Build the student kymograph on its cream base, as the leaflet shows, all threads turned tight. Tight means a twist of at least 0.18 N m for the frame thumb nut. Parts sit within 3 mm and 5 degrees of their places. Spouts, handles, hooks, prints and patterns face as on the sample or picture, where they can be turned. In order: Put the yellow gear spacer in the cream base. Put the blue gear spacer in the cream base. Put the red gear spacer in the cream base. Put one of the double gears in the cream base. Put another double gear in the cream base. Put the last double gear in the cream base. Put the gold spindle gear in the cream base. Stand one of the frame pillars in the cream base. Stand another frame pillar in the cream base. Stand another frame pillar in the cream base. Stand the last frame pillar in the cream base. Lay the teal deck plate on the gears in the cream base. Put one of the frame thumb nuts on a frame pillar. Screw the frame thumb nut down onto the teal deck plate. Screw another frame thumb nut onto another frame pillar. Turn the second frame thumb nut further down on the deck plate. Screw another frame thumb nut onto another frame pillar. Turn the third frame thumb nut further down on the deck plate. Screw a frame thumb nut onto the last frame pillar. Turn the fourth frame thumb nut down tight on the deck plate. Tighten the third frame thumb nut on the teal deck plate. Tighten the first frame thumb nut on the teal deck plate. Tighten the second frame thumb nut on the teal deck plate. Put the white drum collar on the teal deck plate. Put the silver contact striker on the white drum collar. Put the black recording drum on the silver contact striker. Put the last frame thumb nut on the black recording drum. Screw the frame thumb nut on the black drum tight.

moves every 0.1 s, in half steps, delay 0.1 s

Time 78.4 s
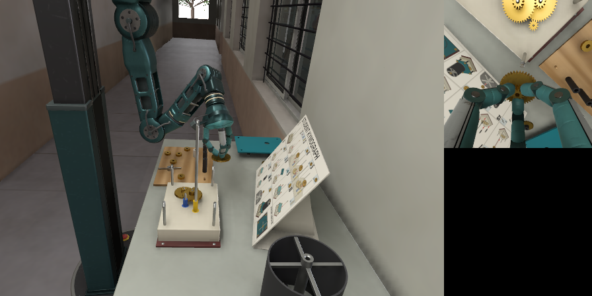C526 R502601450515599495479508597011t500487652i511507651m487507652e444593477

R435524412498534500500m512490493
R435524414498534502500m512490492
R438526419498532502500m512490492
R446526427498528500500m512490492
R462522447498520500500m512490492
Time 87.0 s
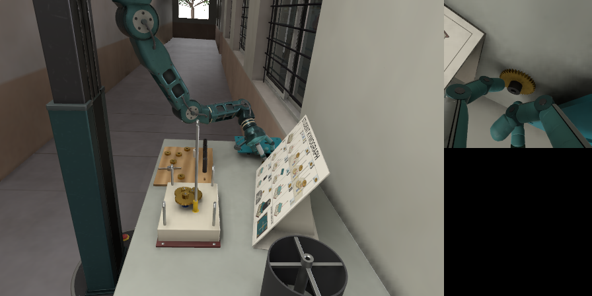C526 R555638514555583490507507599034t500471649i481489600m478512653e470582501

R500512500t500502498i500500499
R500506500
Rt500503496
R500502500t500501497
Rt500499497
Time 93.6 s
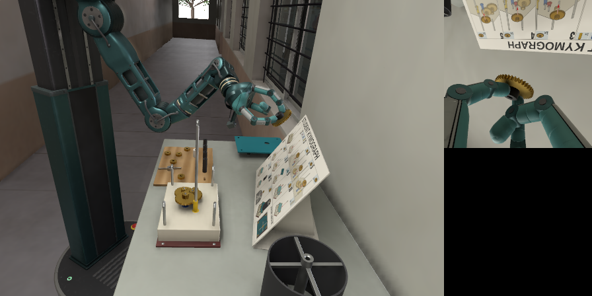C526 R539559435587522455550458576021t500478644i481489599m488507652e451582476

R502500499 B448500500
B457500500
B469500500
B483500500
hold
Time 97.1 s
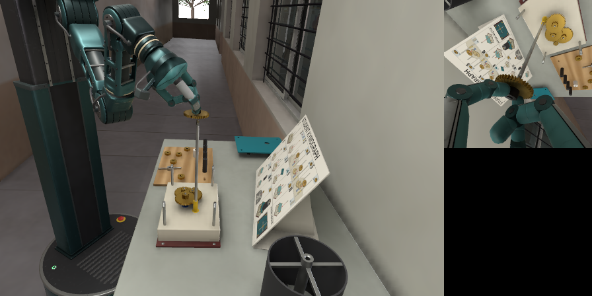C526 R483552413551583523449508586021t500478644i481489599m488507652e425563441

hold
R502504504
R503512505501500502500
R503516505
R503518505
R502516504
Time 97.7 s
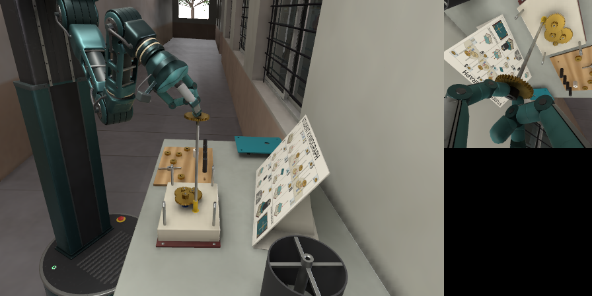C526 R484555414550583524449507586021t500478644i481489599m488507652e425565443

R500514500
R499514498
R499512498
R499506498
hold
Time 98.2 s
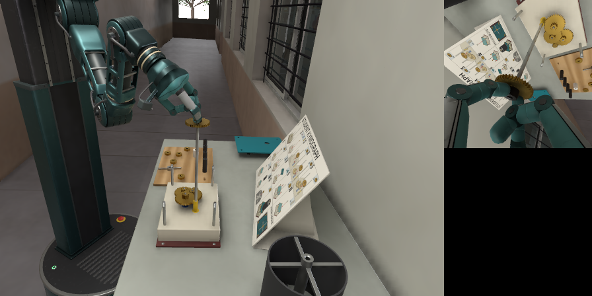C526 R484559414550583524449507586021t500478644i481489599m488507652e424567444

hold
R497514499
R497530499
R497546499
R499554498
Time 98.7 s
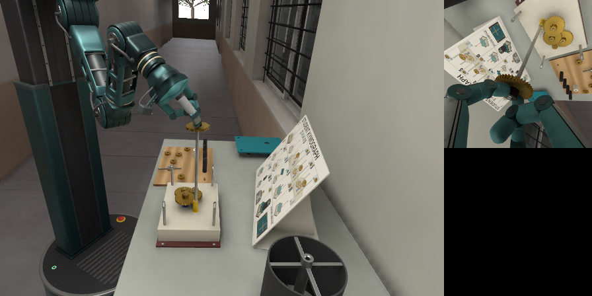C526 R484563414550583524449507586021t500478644i481489599m488507653e421571447

R499558498
R496558497497502499500
R496558497
R499558498
R499558498
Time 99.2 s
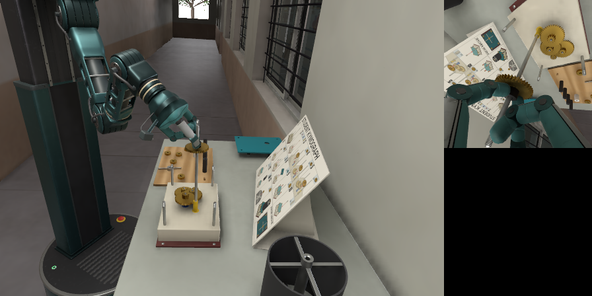C526 R484579414551583523449508586021t500479644i481489599m488507653e415578455

R499558498500500500500
R499560498
R499558498
R497558499
R499558498
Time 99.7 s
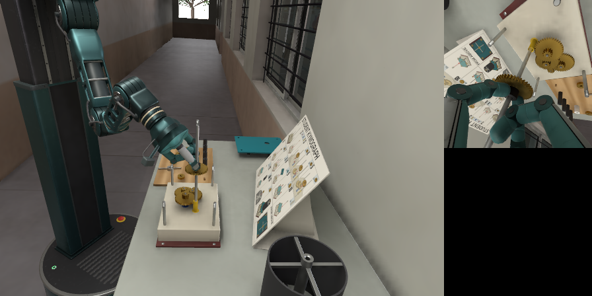C526 R484595414551583523449507586021t500479644i481489599m488507653e410583461

R499558498
R499558498
R499558498
R499556498
R500546500
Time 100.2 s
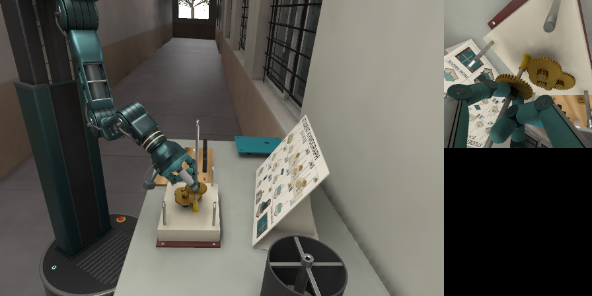C526 R484610414551583523449507586021t500479644i481489599m488507652e407586465

R500534500
R500522500
R499512498
R499506498
hold
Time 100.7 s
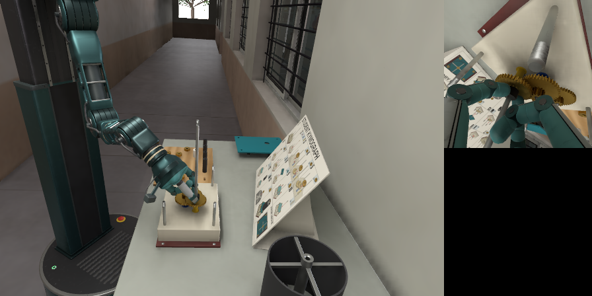C526 R484618414551583523449507586021t500479644i481489599m488507652e406587467

hold
Rt500489504m491505499
Rt500485503
Rt500483502m491505499
Rt500496501m489506500
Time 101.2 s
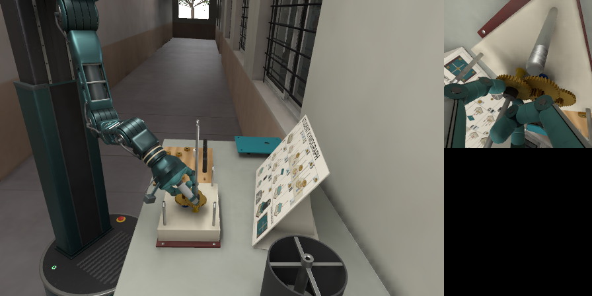C526 R484618414551583522449508586033t500468647i481489599m482510651e406587467

R501500502t500505501m495503501
Rt500508500m499501501
Rt500510498m502499501
Rt500513495
Rt500507497
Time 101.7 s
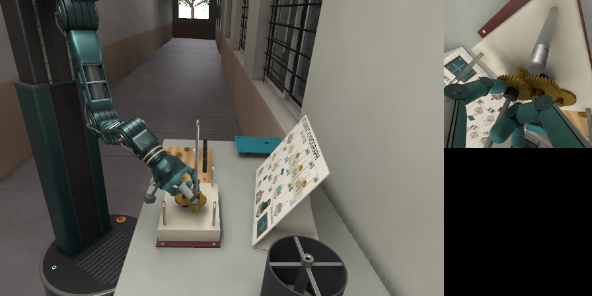C526 R484618414551583523449508586033t500474646i481489599m477513652e406587467

Rt500499500
Rt500494503
R500500500
Rt500497502
R500490500t500498501
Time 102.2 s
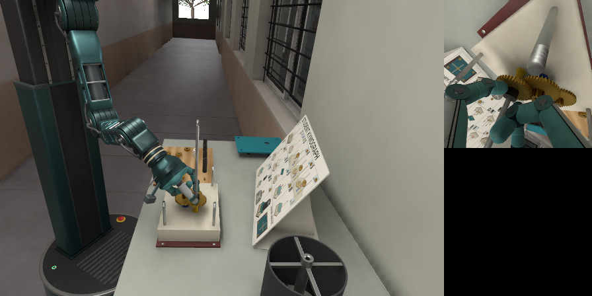C526 R484618414551583523449508586032t500474646i481489599m478513652e406587467

R500480500t500500498
R496466500t500500499
R489454501t500499500
R476444500t500499501
R463442502
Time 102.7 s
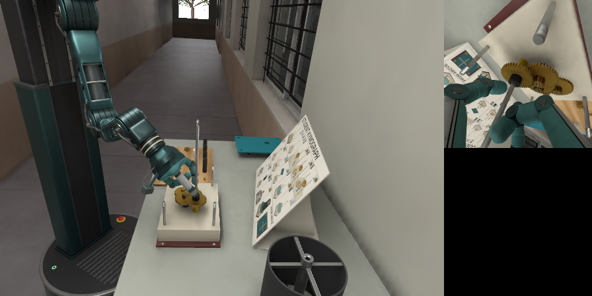C526 R482610414551583522449508586033t500473646i481489599m478513652e406586466

R463452502t500500501
R472468502
R485484501
hold
hold
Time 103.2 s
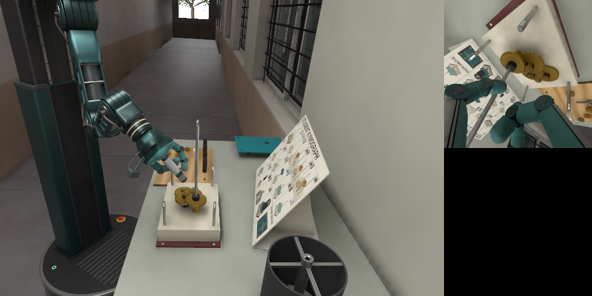C526 R475601415551583522449508586033t500473647i481489599m478513652e404586465

hold
R492496511499496503500t500471506i510506526m502499500
R481490526495494504500t500462505i539522553
R474486548494490505500t500471503
R472486566491486509500t500486500
R482492584490482511500t500495499
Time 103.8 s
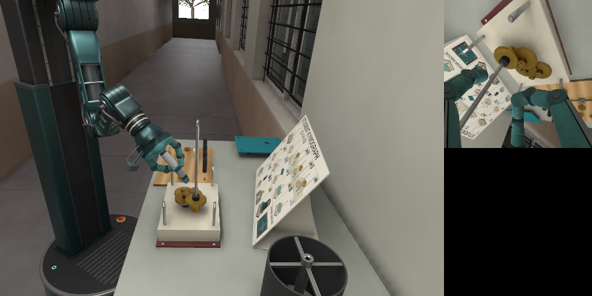C526 R471599422547586522444509583050t500438653i513507649m479512652e402588469

R499502596490480511500t500496500
R512510600490480511500t500491500i496498498m506497498
R520512603491480513500t500511501i482490490m519489490
R522514602491480513500t500508500i501501501m499500501
R522514602490482511500t500514499m494503503
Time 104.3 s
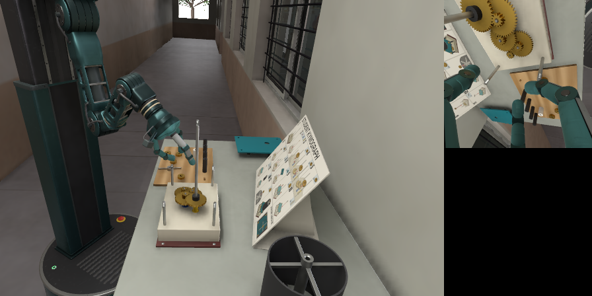C526 R471600445534592520431510572050t500433653i514508649m486508650e401591479

R521516605490482511500t500512499
R522516602490480511500t500511500
R527520600488478512500t500512500
R531524598486478513500t500512500
R538528595487476515500t500513500
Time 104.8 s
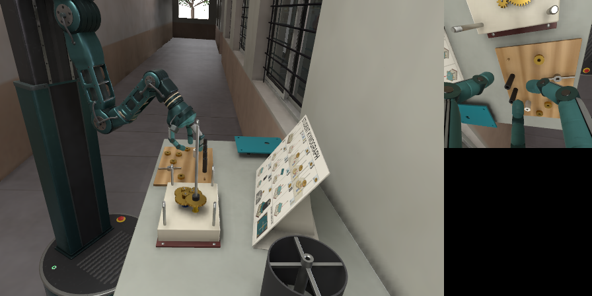C526 R477605473520597515418508557045t500454653i520511653m480511653e401592488

R542532593485472516500t500513500
R543534586485472516500t500513500
R538532577487476515500t500506498i493496497m507496497
R529522557490482511500t500517492i478487487m522487487
R518514538492486506500t500504500i501501500m499501500
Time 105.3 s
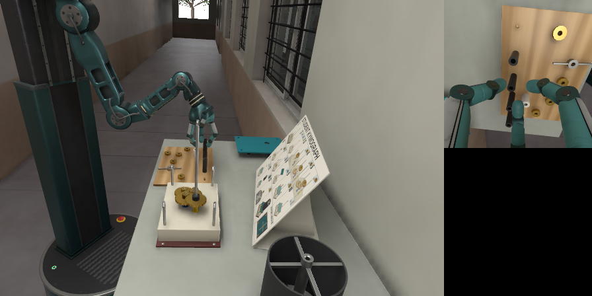C526 R487613496503600503406501535031t500473653i519511652m481511652e412589495

R509506518t500507498i495497497m505497497
Rt500496504i513507506m487507506
hold
hold
hold
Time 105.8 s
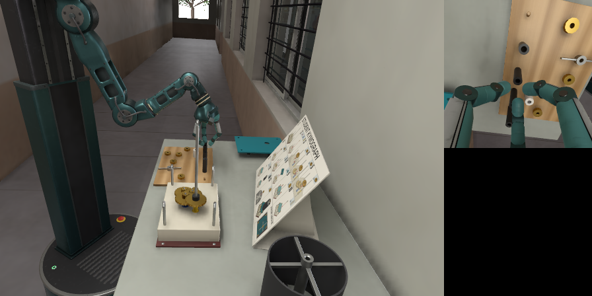C526 R489615501500600500404500529023t500478652i517510651m483510651e415588497

hold
hold
R500512500
R500524500
R500538500501500502500
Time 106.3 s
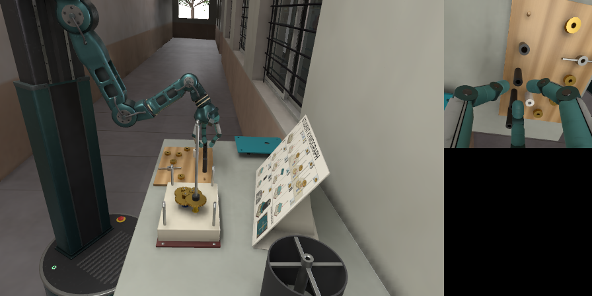C526 R489617501500600500404500529029t500477652i520512652m480512652e414588497

R500544500
R500540500
R498530501
R498520501
R500514500
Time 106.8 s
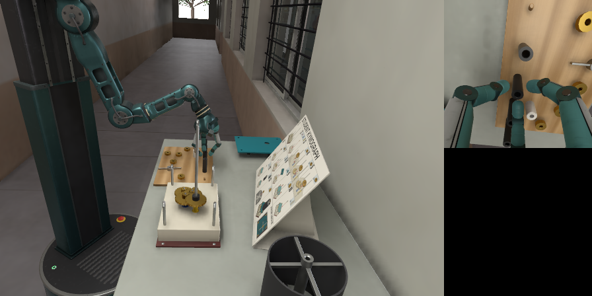C526 R489627502499600500404499529029t500477652i520512652m480512652e411589497

hold
hold
hold
Rt500505500i496498500m504498500
hold
Rt500505500i496498500m504498500
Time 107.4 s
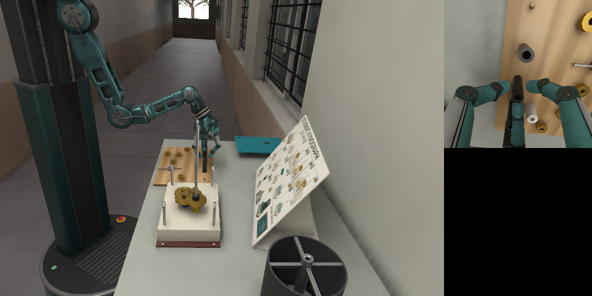C526 R489628501499600500404499529026t500479653i519511652m481511652e410589497

Rt500505500i496497500m504498500
Rt500505500i496498500m504498500
Rt500505500i496497500m504498500
Ri495497500m505497500
Rt500503498i496498498m504498498
Rt500506496i493496495m508496495
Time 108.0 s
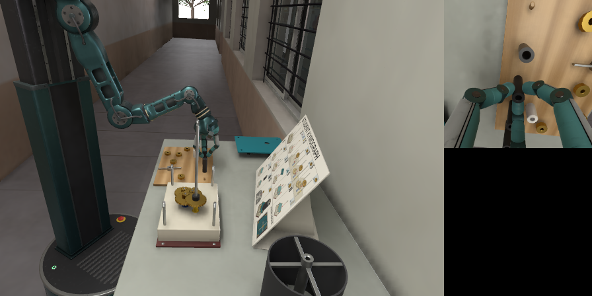C526 R489628501499600500404499529014t500486653i514508653m486508653e410589497

Rt500509495i489494493m511493493
R500496500
R500484500
R501468497500502500500
R501452493500504500500
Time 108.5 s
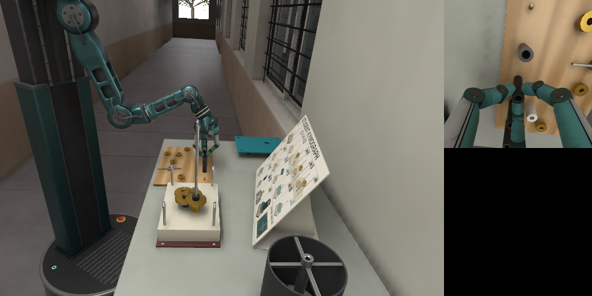C526 R489626501499600500404499529012t500486652i513507652m487508652e411589497

R506440480500510500500
R514436460500522500500
R519436438500528500500
R523440418500528500500
R522444406500524500500
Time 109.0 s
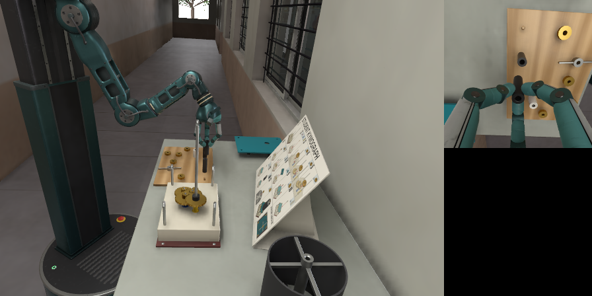C526 R492609491500600501411500545012t500486652i513507652m487508652e422585494

R519450400498520501500
R517452399498522501500
R512454399498526501500
R510458398500530500500
R507462402499532498500
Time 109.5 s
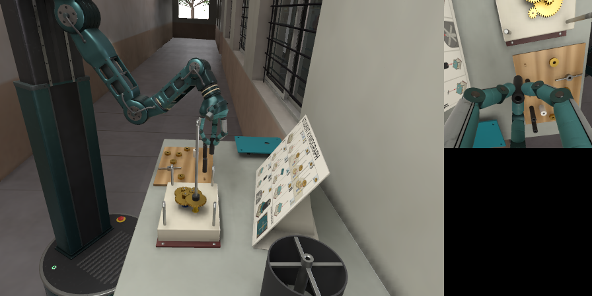C526 R496597467500600500422500562012t500486652i513507652m487508652e431580485

R507470417497530499500
R506478442498524501500
R504488467500514500500
hold
hold
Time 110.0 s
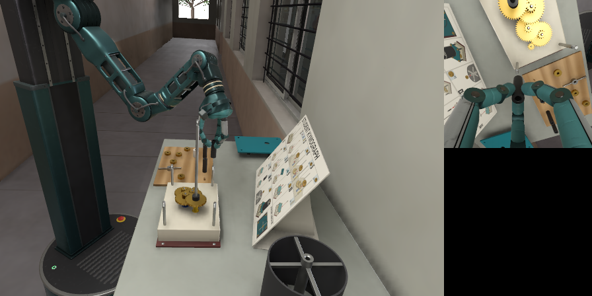C526 R498590447500600501438500579012t500486652i513507652m487508652e438573476

R499500503498500501500
hold
R500500500
R500504500
R500510500
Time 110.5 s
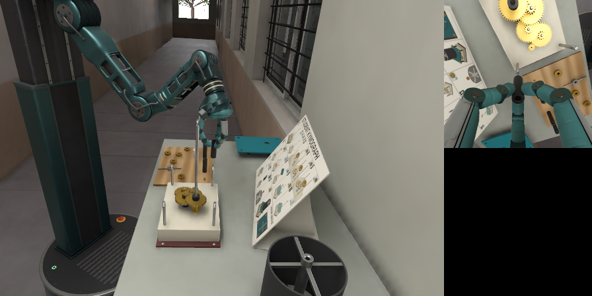C526 R498590447500600500439500579012t500486652i513507652m487508652e438573476

R500516500
R501522502
R501526502
R500526500499500498500
R500522500
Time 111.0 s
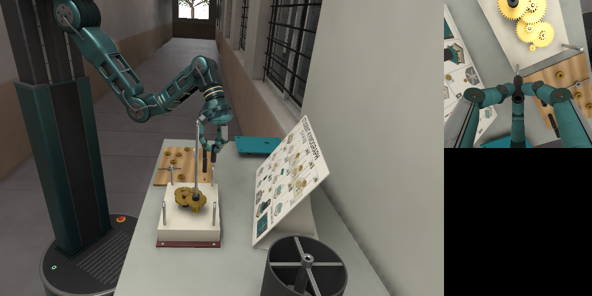C526 R498596447500600500439500579012t500486652i513507652m487508652e435576477

R500518500
R500520500
R499524498
R499530498
R500540500
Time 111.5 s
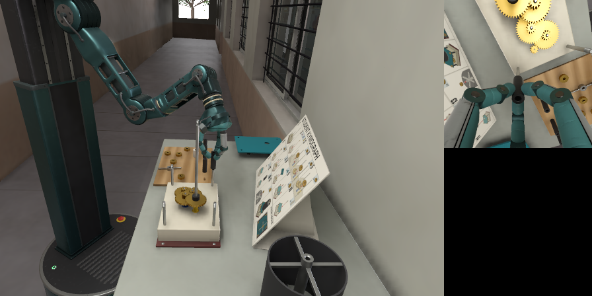C526 R498601447500600500439500579012t500486652i513507652m487508652e433577478

R500550500
R500552500
R500546500
R500538500
R500528500i491494495m510493494
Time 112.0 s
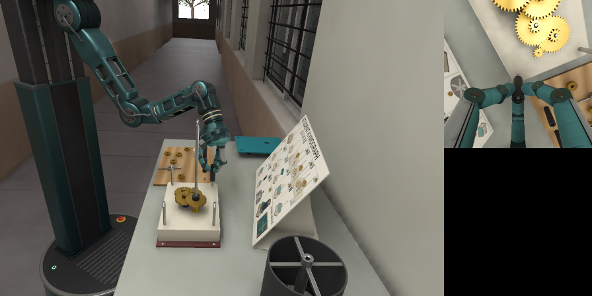C526 R498613447500600500438500579012t500486652i513507652m487508652e429580479

R500520500i491494495m510493494
R500512500i491494495m510493494
Ri491494495m510493494
Ri491494495m510493494
Ri491494495m510493494
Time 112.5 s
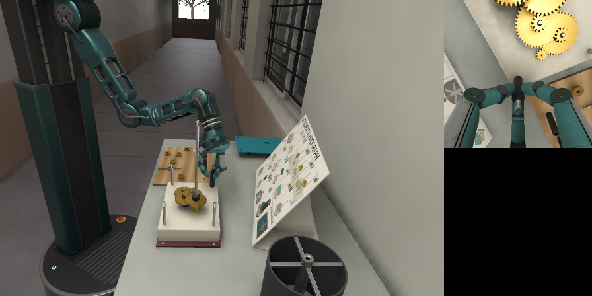C526 R498618447500600500439501579014t500486652i513508652m486508652e427581480

Ri491494495m510493494
Rt500504498i495497497m505496497
Rt500499500i499500500m501500500
Ri501500500m499500500
Rt500499500i501501500m499501500
Rt500498500i502501500m498501500
Rt500497500i503502500m498501500
Rt500493500i506503500m495503500
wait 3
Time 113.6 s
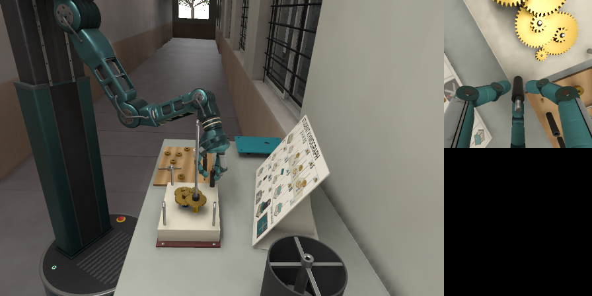C526 R498618447500600500439501579028t500477652i520511652m481511652e427581480

R500494500
R500486500
R500474500
R500458500
R499450503
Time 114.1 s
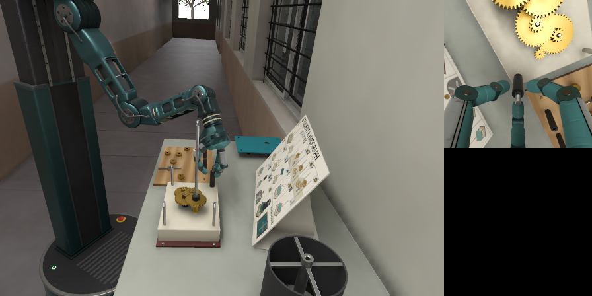C526 R498614447500600500439501579029t500477652i520512652m480511652e428581479

R499448512500498500500
R495458531501494502500
R492474557501490502500
R487490579500486500500
R483502596500482500500
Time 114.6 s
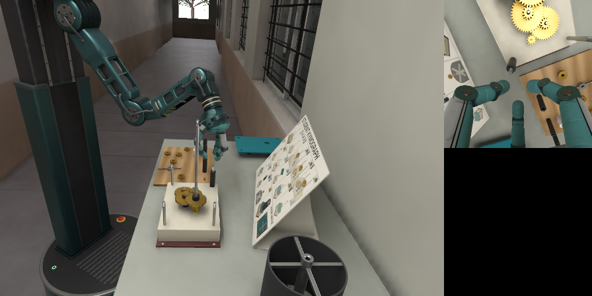C526 R497604456500600500434501575029t500477652i520512652m480511652e430580481

R482508603501478502500
R483512605501474502500
R483514605503472501500
R482518603503470501500
R484522603500470500500
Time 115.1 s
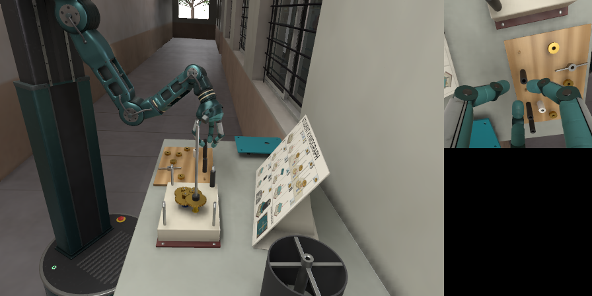C526 R492606484500600500419500559029t500477652i520512652m480512652e424584492

R486526602500474500500
R488526601503476501500
R489528594503474501500
R492526577502476499500
R494518554502482499500
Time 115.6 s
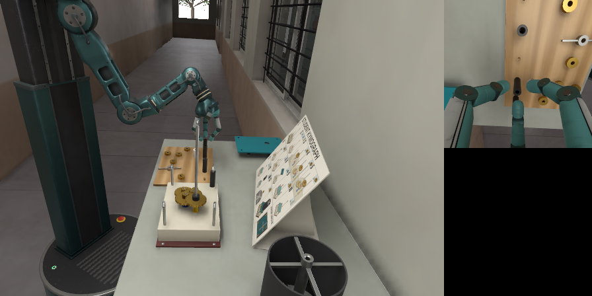C526 R489613511500600500407500536029t500477652i520512652m480512652e417587501

R497510530500488500500
hold
hold
hold
R500500500
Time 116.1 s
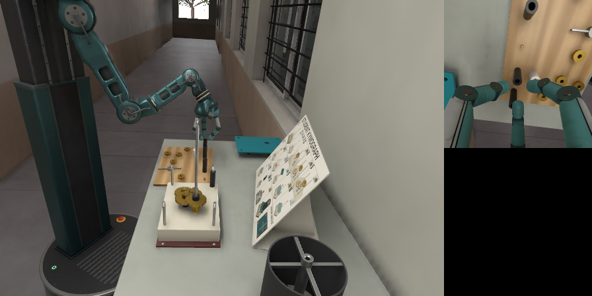C526 R488615516500600500404500529029t500477652i520512652m480512652e416587503

R500502500
R500512500
R500522500
R498536501503500501500
R500542500
R500540500
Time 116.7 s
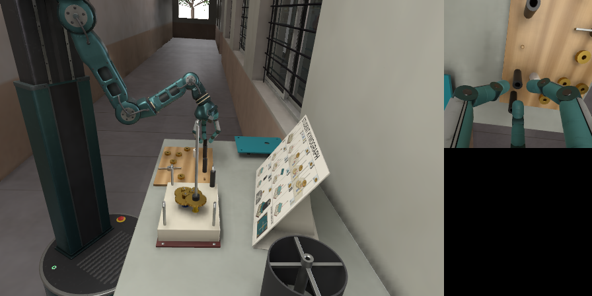C526 R488620516500600500404500529029t500477652i520512652m480512652e414588502

R500532500
R500522500
R500512500
R500506500
hold
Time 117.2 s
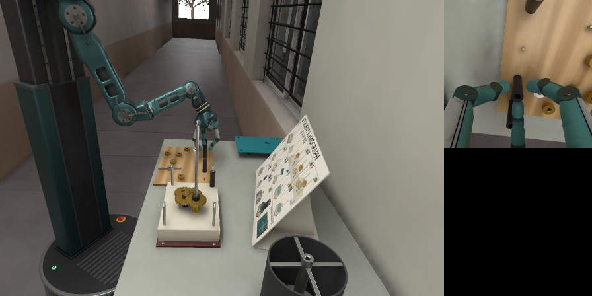C526 R488627516499600501404499530029t500477652i520512652m480512652e412589501

hold
Rt500503500i498499500m502499500
Rt500505500i496498500m504498500
hold
Rt500505500i496498500m504498500
Rt500505500i496498500m504498500
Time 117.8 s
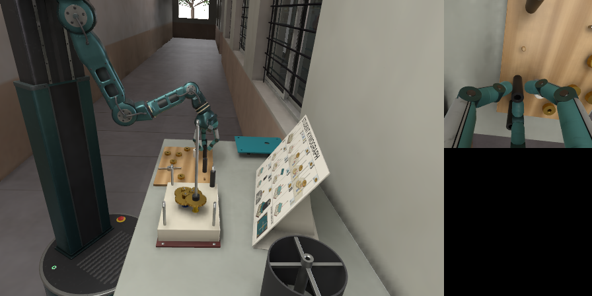C526 R488628516500600501404499530020t500482652i517510652m484509652e412589501

Rt500505500i496498500m504498500
Rt500505500i496498500m504498500
Rt500501500i499500500m501499500
Rt500503498i496497497m505497497
Rt500506496i491495495m509495495
Rt500509495i489494494m512493493
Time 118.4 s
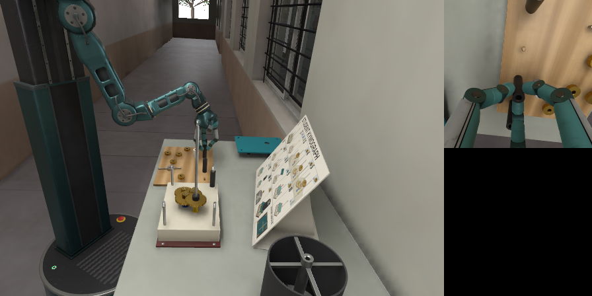C526 R488628516500600501404499530015t500486653i514508653m486508653e412589501

R499492498m511494494
R499480498
R499464498
R498452492500504500500
R496448473500510500500
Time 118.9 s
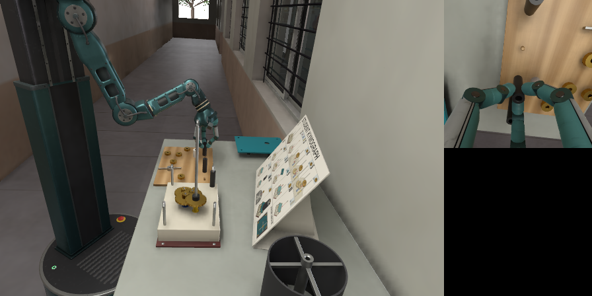C526 R488624516500600501404499530012t500487652i513508652m487508652e412588501

R490452450500518500500
R484460428498528501500
R480466410498536501500
R478470402500538500500
R480470401498538501500
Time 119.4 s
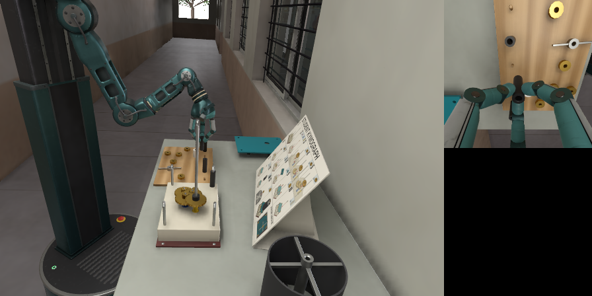C526 R485612501500600501413500548012t500487652i513508652m487508652e414588498

R480470401498536501500
R480470401498534501500
R479472399498528501500
R479474399498522501500
R479476399498518501500
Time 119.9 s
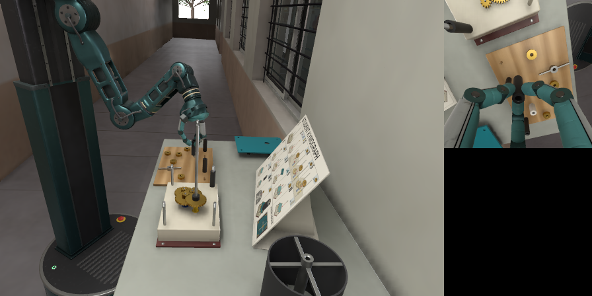C526 R479604474500600500432500574012t500487652i513508652m487508652e416588490

R481478398498514501500
R483482398500512500500
R483484398500514500500
R482484396498514501500
R482484396498514501500
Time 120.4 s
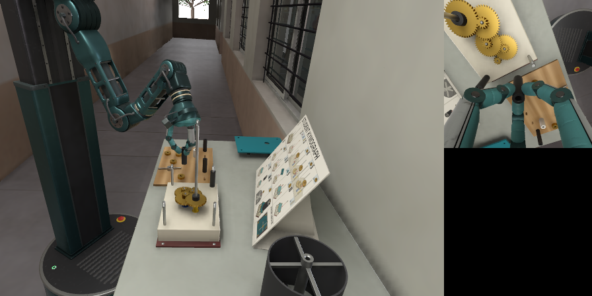C526 R474598446500600501444499583012t500487652i513508652m487508652e419585479

R483484398498514501500
R483484398498516501500
R485484397497522499500
R487484398499528498500
R490482403500534500500
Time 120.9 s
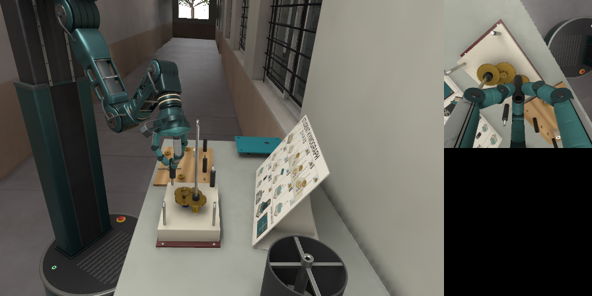C526 R469594418500600500457500590012t500487652i513508652m487508652e422580464

R491482411498538501500
R493488435498532501500
R496492460497522499500
R500494480497510499500
hold
